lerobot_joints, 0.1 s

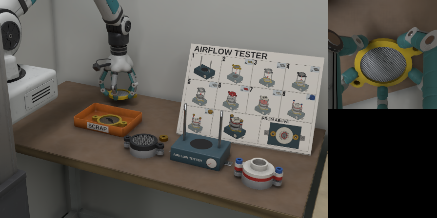R joints 3 53 88 0 39 -14, 652 -34 44, 0 0 -100, 98 17 0, 79, tips 0 -44 146, 43 -14 146, 29 39 146, -29 40 146, -45 -15 146. Torso joints 736. Camera -783 -767 690, 85 33 -40, 37 -93 2
{"j1.pos": 3.4, "j2.pos": 52.9, "j3.pos": 87.7, "j4.pos": 0.2, "j5.pos": 39.4, "j6.pos": -13.5, "grip.pos": 50, "thumb_x.pos": 0.0, "thumb_y.pos": -44.2, "thumb_z.pos": 146.3, "index_x.pos": 43.3, "index_y.pos": -14.4, "index_z.pos": 146.3, "middle_x.pos": 29.0, "middle_y.pos": 39.5, "middle_z.pos": 146.3, "ring_x.pos": -29.2, "ring_y.pos": 40.4, "ring_z.pos": 146.4, "little_x.pos": -44.7, "little_y.pos": -14.6, "little_z.pos": 146.4, "t1.pos": 735.8}

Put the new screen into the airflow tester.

{"j1.pos": 3.4, "j2.pos": 50.8, "j3.pos": 88.4, "j4.pos": 0.2, "j5.pos": 40.8, "j6.pos": -13.5, "grip.pos": 41, "thumb_x.pos": 0.0, "thumb_y.pos": -34.9, "thumb_z.pos": 144.1, "index_x.pos": 29.2, "index_y.pos": -9.7, "index_z.pos": 142.7, "middle_x.pos": 19.9, "middle_y.pos": 27.9, "middle_z.pos": 143.6, "ring_x.pos": -20.1, "ring_y.pos": 28.5, "ring_z.pos": 143.8, "little_x.pos": -31.6, "little_y.pos": -10.0, "little_z.pos": 143.6, "t1.pos": 735.8}
